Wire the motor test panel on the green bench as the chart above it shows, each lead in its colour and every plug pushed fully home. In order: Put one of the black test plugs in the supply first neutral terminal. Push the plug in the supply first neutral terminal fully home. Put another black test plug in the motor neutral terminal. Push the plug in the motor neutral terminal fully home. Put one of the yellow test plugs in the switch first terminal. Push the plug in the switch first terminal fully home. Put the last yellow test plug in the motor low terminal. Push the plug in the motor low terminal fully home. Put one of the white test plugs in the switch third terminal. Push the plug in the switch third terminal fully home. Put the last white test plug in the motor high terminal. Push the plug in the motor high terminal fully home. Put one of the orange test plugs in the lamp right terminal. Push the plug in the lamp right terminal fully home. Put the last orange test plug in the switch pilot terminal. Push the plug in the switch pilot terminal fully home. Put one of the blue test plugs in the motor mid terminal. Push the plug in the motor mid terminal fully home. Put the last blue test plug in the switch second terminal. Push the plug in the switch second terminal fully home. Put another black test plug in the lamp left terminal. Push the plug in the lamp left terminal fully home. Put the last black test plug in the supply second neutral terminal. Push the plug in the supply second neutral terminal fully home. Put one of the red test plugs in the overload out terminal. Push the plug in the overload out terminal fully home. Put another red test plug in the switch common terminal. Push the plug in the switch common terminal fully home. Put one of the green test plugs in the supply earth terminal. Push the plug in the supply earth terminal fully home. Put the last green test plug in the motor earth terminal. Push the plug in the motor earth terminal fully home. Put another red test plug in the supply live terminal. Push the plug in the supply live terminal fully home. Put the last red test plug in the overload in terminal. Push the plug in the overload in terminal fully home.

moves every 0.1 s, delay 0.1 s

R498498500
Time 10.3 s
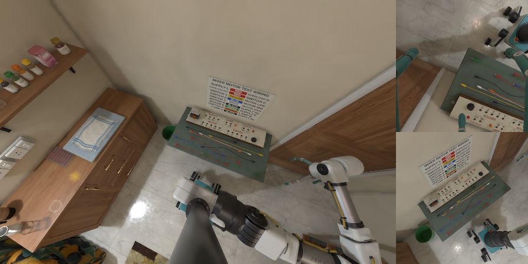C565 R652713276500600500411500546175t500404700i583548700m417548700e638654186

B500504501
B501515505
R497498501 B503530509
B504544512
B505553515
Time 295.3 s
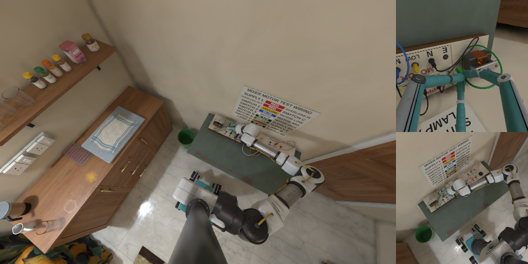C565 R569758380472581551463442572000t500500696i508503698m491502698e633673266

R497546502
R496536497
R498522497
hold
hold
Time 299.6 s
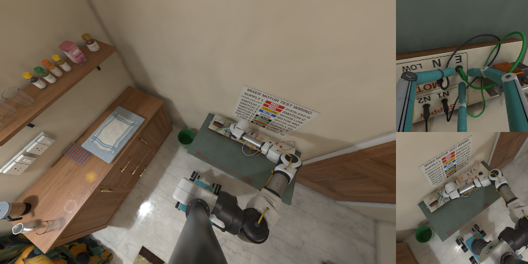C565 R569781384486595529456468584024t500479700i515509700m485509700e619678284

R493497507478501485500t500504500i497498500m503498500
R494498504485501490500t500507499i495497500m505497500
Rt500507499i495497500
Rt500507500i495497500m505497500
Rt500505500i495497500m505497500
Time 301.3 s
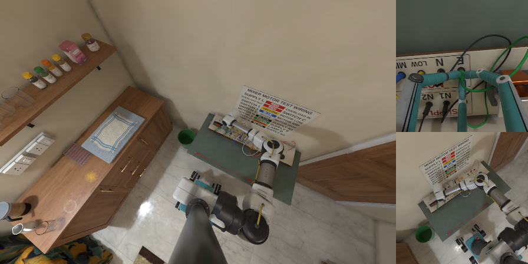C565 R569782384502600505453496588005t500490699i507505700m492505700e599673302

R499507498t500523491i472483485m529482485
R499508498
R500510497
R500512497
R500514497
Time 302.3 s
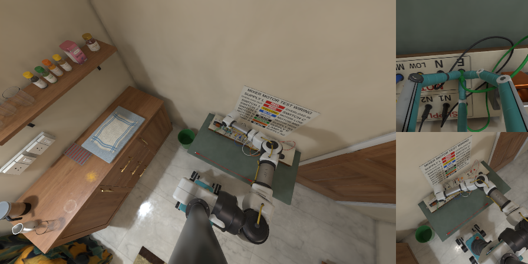C565 R569784385502600506453496588005t500491699i506505699m492505699e599675303

hold
R499506499t500522491i473483486
R498500500t500515494i481488491m520488490
R498498500t500501498i498498497m504497496
R498497500t500491500i509504500m493504499
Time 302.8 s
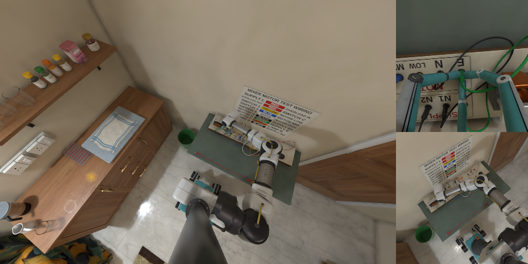C565 R569784385502600505453496588005t500490699i507504699m492505700e599675303

R498490498t500490501i511506501m491505500
R496480497t500490502i511506502m490505502e505486501
R490468491t500495501i505503501m495502501
R482461485500502500500i501500500m499500500
R471463475501510504500t500501500i499499500
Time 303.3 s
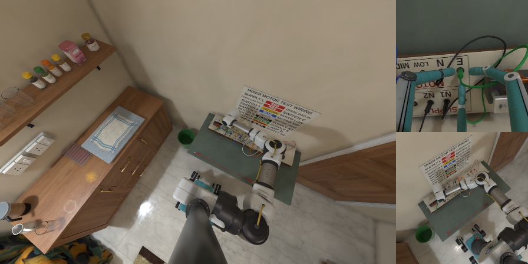C565 R567777382502600505453496588029t500479700i518510700m482510700e601670301

R464471469502519508500t500502500m501500500
R461483465503528513500i499500500e527496480
R462492465503533515500m502499500
R466498468501537517500m501500500
R469502471500538519500
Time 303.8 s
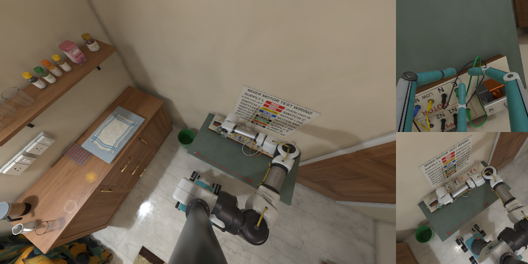C565 R551768369490599511488488599026t500480700i517510700m483510699e612665295

R472504474498539521500
R474505476497539522500e522526470
R476506477495539522500e519529469
R477506478493539523500e517532467
R478507479491538524500e514536465
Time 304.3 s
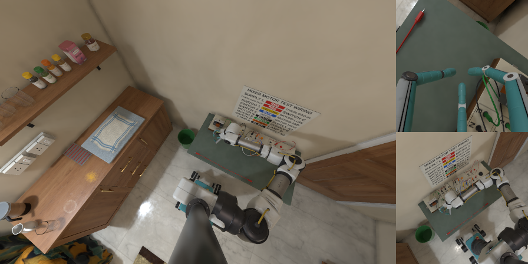C565 R538769359468593520549498587026t500480700i517510700m484510699e621676283

R478508479489537525500e512536464
R478510479488536525500
R478511479487534525500
R477512478485533526500
R476513477484532526500
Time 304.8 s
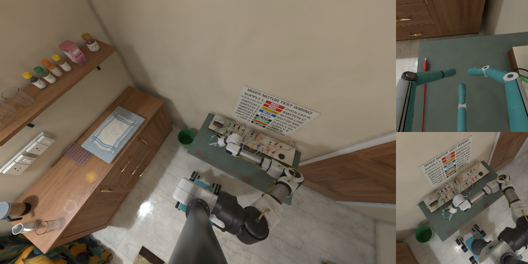C565 R527773350448581527581537546026t500480700i517510700m484510699e626692267

R473515476482530527500
R471517474482528526500
R469520473482525525500e488538461
R468523472483522523500e485536462
R470524474486518520500e482535464
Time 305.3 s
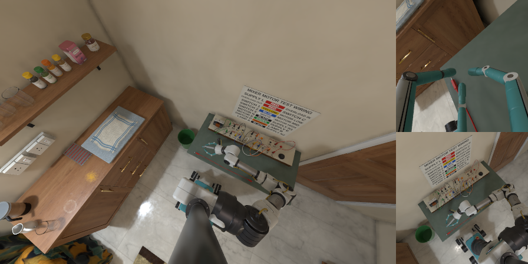C565 R514779340432565534568573495026t500480700i517510700m484510699e622711250

R474525478489514515500e478535465
R480525483493508509500e480528474
R486524489496504505500
R492516495
hold
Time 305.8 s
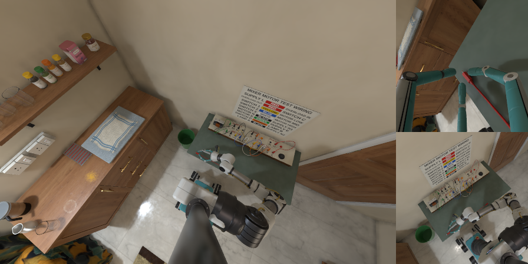C565 R504790333426557536551582475026t500480700i517510700m484510699e614725238

hold
hold
hold
R494505499e493507494
R490510499500501499500e485514490
R491513499e485514491
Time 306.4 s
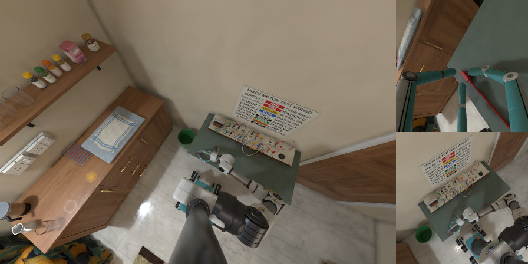C565 R503792332426557536551582475026t500480700i517510700m484510699e612726237

R495513500t500502500i498499500m501499500
R499511501t500506498i494496498m506496498
R499508500t500503500i498499500m502499500
R499505499t500505500i496498500m503498500
Rt500499501i500501501m500501501
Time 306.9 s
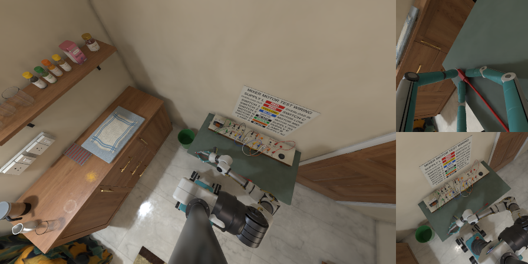C565 R502797332427557537551582474016t500485699i513506698m487506698e607730235

R499502499500500500500t500508497i490496497m509496497
Rt500515494i480491492m520491492
Rt500521492i473487488m527487488
Rm525489489
Rt500508497i482495493m517495493
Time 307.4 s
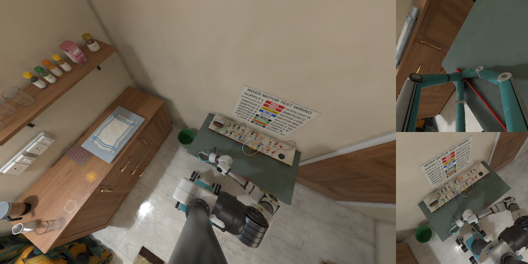C565 R502797332427557537551582474001t500495696i508500697m492501697e607730235

Rt500509497i480494492m520493492
Rt500511495i477492490m523492490
R498499500t500512495i476492490m523491490
R498496500m524491490
R499491500
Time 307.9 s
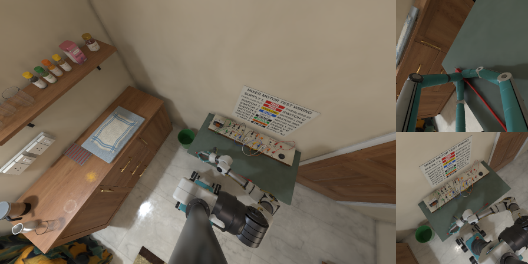C565 R502797332427557537551582474001t500496695i508501697m492501697e607730235

R503484502
R509477504
R520472509503498498500t500509497i475491489m525490489
R530468514506496495500e528474508
R541466520511493490500e533466511
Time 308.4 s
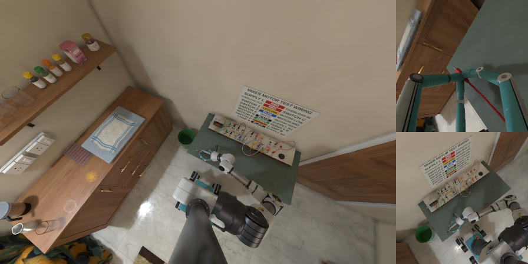C565 R507789334427558537553582476000t500497695i508501697m492501697e611728235

R547465523516490486500e534462511
R550466524519487483500e533460511
R549469523521485480500i475492488m525491488e530461509
R546472522523483478500e526464508
R543475521524482476500e522466507
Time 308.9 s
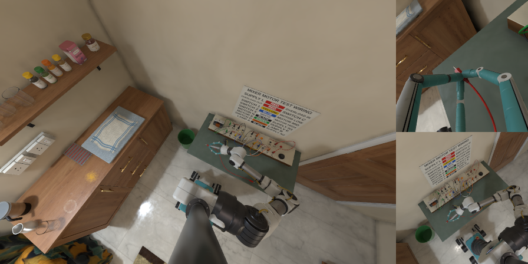C565 R528775345435564541572569508000t500497695i508501697m492501698e624712240

R540478520523481475500
R538480519523480474500
R536482519523479473500m526492488
R535483518522478472500
R535484518521478471500
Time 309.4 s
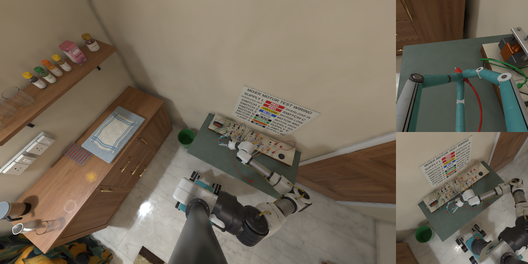C565 R547767354448570548582526551000t500497695i508502697m492501698e632699243

R535485518520477470500
R535486518519477470500e510474506
R536487519518477470500t500508497i474492488m527492487e509474506
R538488520517477470500e508474507
R539488521515477470500
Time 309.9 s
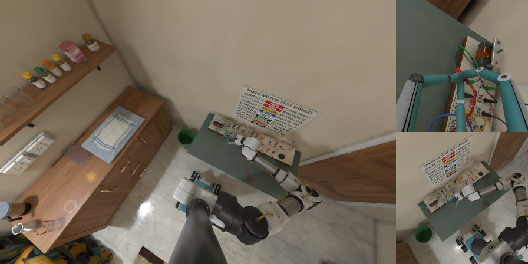C565 R565761363463575555558473577000t500497695i508502697m492501698e636688246

R542490522514478470500
R545491524513479471500
R549495527511480472500
R553500530509481473500t500513495i475489488m525489488
R554510531508483476500e498484518
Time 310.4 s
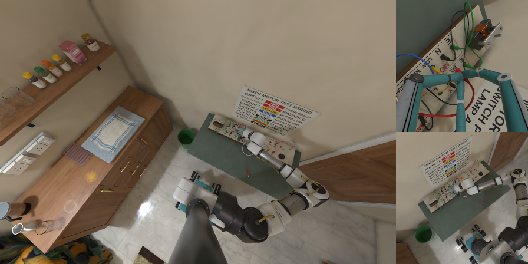C565 R586758375478577560511441580000t500497695i508502697m492501698e638679250

R552519530506485479500e495491520
R543530525504490486500e493500518
R532537519502495492500
R519537511
R509530506
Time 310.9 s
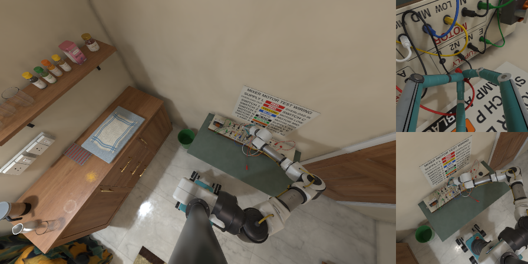C565 R607770386485577562483436575000t500497695i508502698m492501698e636676258

R503519502
hold
hold
hold
hold
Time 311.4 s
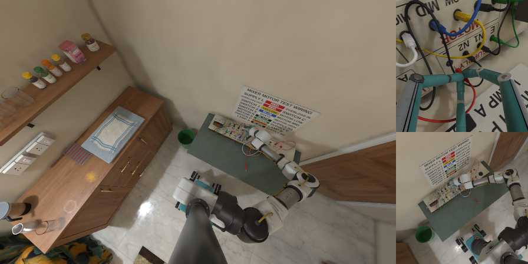C565 R608776387486577563483436575000t500497695i508502698m492501698e633681260

R499503497503500500500
R500508496506500499500
R500510495
R499507497
R499504499
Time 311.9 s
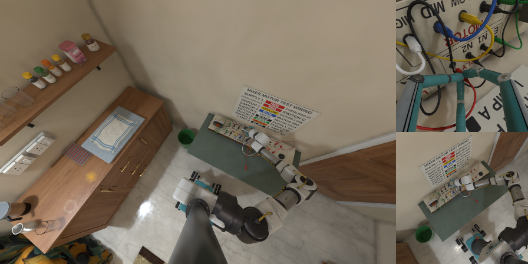C565 R609779387486574566482432571000t500497695i508502698m492501698e633686257

R498505500501500500500
R499506499
R499506499
R499506499
R499506498
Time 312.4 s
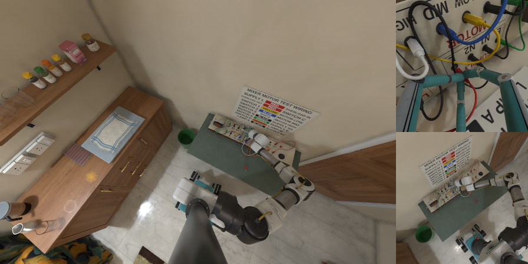C565 R609781387486573567482431571000t500498695i508503698m492502698e632688257

hold
hold
hold
hold
R498501499i475487488m525488488
R499500499t500505498i482491492m518492492
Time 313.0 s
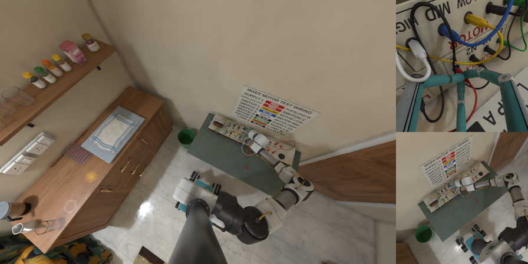C565 R609782387486573567482431570000t500499695i508503698m492502698e632689256

Rt500494502i495499498m505499498
Rt500486504i505505501m495505501
R498500499t500486504i506506502m494507502
R498499500498500499500t500490503i507506502m493507502
R496496504491501496500t500495501m496503501
R495494506482502492500t500497501i501500500m499500500
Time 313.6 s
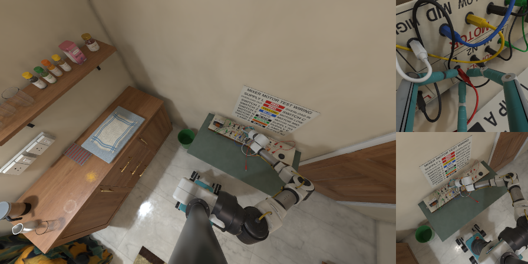C565 R609783386487574566482433572020t500484700i515509700m486509700e632689257

R494492509473503488500i499499500e481450565
R494493509467503486500m501499500e466452576
R494492509467503486500t500501500e455463575
R493492507470503487500t500505499i498499500m502499500
R493494504480502491500t500507499i496497500m504498500
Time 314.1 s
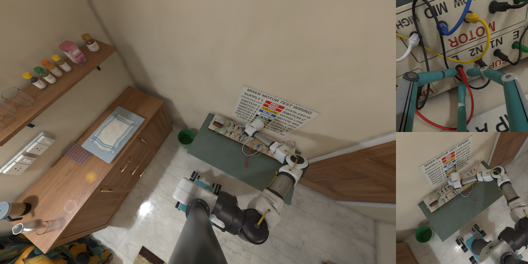C565 R609782388504595532477470593021t500482700i514508700m486508700e623672281

Rt500506500i496497500m504498500
R499500498t500505500i495498500m505498500
R500501498t500505500i495498500m505497500
R499502499t500506500i499500500m505497500
R499502499t500502500i497498499m503498499
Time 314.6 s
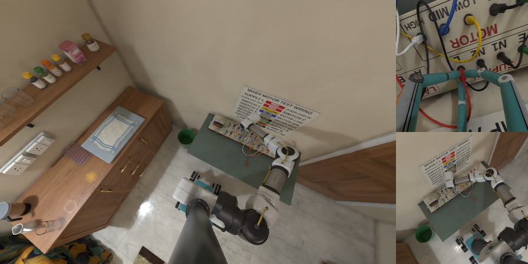C565 R609782388510598519477484596009t500491700i510506700m490506700e614670291

R498503499t500510496i486491494m514492494
R498504499t500518492i476485489m524486488
R498506498t500523490i470482485m530482485
R498507498
R499509497
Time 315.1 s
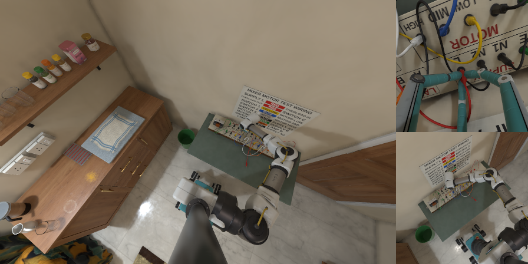C565 R609783388510598519477483596005t500494699i508506699m491505700e614670292

R499511497
R499513496
R498514497
R498514497
R499513498
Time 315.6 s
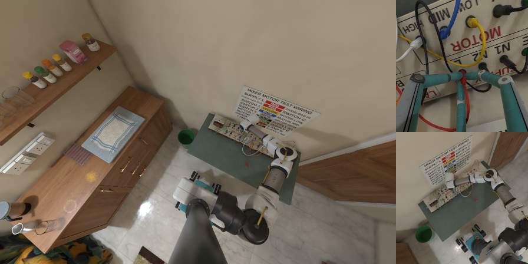C565 R609785388510598520477483596005t500495698i505509699m489503700e614672292

hold
hold
hold
R499505499t500517493i477481488m528487487
R499500499t500505497i491489494m515494493
R499499500t500491501i506497499m500503498
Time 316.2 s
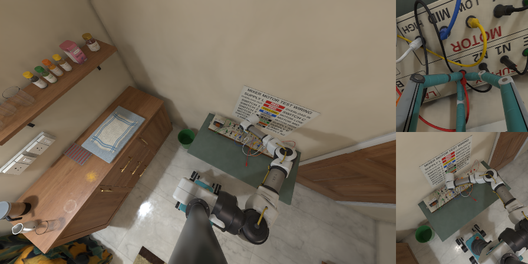C565 R609785388510598520476483596005t500495698i505509699m489503700e614672293

R498498499t500486502i511501501m495506500
R498490496t500486502i512501501m494507500
R497480492i509502502m494507501e510485494
R497469482t500497500i503501500m495505500e519475487
R494464469499501500500t500501500i499500500
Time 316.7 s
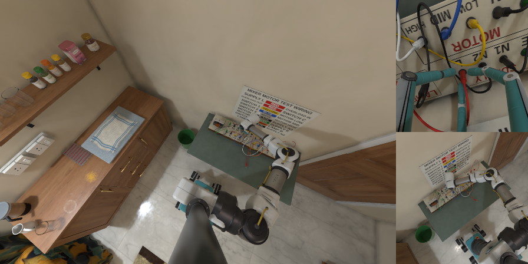C565 R608782386510598519477484596027t500480699i518509699m483510699e615670290

R493463452496502502500t500504499i493497498m505496498
R491466439491504504500t500511497i485492495m516490495
R491473432485507505500t500499500i499500500m499499500e523475471
R490481430479509506500t500497501i505503502m496502502e514480481
R491488433474511507500t500494502e505487493
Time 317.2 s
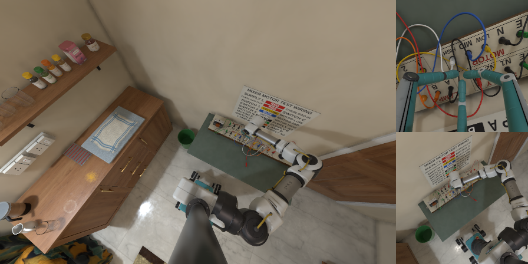C565 R605768365507599511481491598009t500487697i508504696m491505696e628657278

R491494437470513507500
R492499441467514507500
R491503443466514506500
R491507443466514504500
R491512442466513503500e486523517
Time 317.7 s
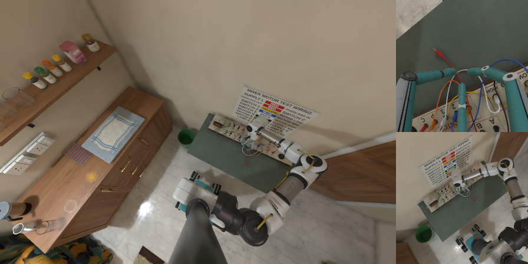C565 R602766334496595468499532595025t500481699i516509699m483510699e628656278

R492519439469511502500e488527514
R494528439472509501500
R500541449477507500500
R507552466482505499500
R515550495489503499500
